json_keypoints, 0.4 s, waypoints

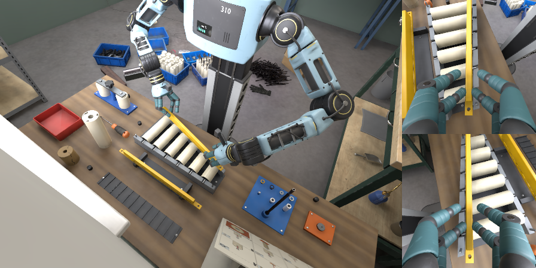R 305 -70 883, 16 55 -82, 96 -27 1, 26, tips 19 -21 131, 19 21 131, -19 12 130, -19 -11 130. L 379 200 884, -15 -55 -82, -96 27 0, 27, tips 19 22 131, 19 -22 131, -19 -12 130, -19 11 130. Base. Camera 767 350 1555, -53 -29 -80, -56 83 7
{"right": {"points": [286.0, -135.8, 981.7, 282.6, -63.5, 883.2, 327.4, -76.0, 883.5], "thumb": [18.6, -21.2, 131.1], "index": [18.6, 21.5, 131.3], "middle": [-18.6, 11.8, 129.8], "ring": [-18.6, -11.2, 129.7]}, "left": {"points": [396.3, 266.0, 982.5, 355.8, 206.2, 883.8, 401.3, 193.7, 884.0], "thumb": [18.6, 21.8, 131.4], "index": [18.6, -21.6, 131.3], "middle": [-18.6, -11.6, 129.8], "ring": [-18.6, 11.4, 129.7]}, "base": [0.0, 0.0, 0.000]}

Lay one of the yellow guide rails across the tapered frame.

{"right": {"points": [281.4, -135.9, 977.1, 277.2, -63.6, 878.7, 322.0, -75.9, 878.7], "thumb": [18.6, -21.8, 131.0], "index": [18.6, 21.0, 130.6], "middle": [-18.6, -2.0, 123.6], "ring": [-18.6, 2.6, 122.9]}, "left": {"points": [393.4, 265.8, 976.8, 352.2, 206.2, 878.2, 397.5, 193.4, 878.3], "thumb": [18.6, 21.3, 131.6], "index": [18.6, -21.4, 131.4], "middle": [-18.6, 3.0, 122.9], "ring": [-18.6, -2.9, 122.8]}, "base": [-0.1, 0.2, 0.000]}
